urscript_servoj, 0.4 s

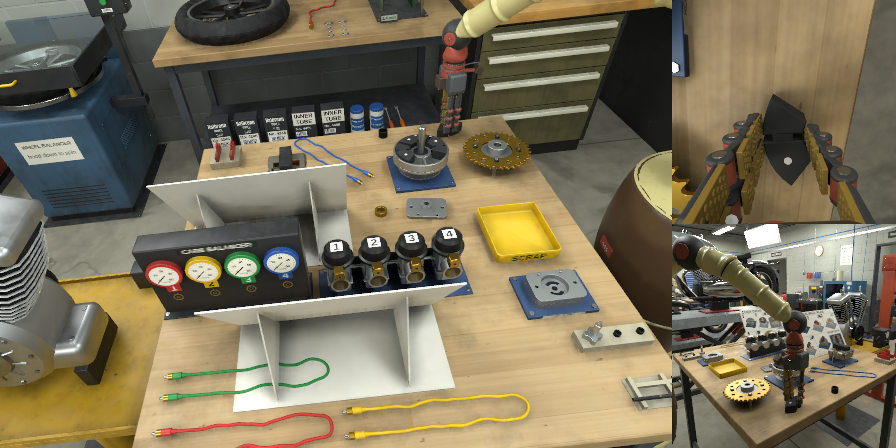R joints 39 33 26 69 0 51 -54, 573 -429 43, 0 0 -100, 27 -96 0, 40. Torso joints 255. Base. Camera 806 825 810, 9 -72 -69, -100 -5 -8
servoj([0.6726, 0.5833, 0.4584, 1.2028, 0.0067, 0.8920, -0.9491])
rq_move(179)
set_torso([0.255])
set_base([0.000, 0.000, 0.0000])

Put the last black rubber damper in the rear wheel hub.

servoj([0.6721, 0.5092, 0.4062, 1.2072, 0.0058, 1.0119, -0.9475])
rq_move(196)
set_base([0.000, 0.000, 0.0001])
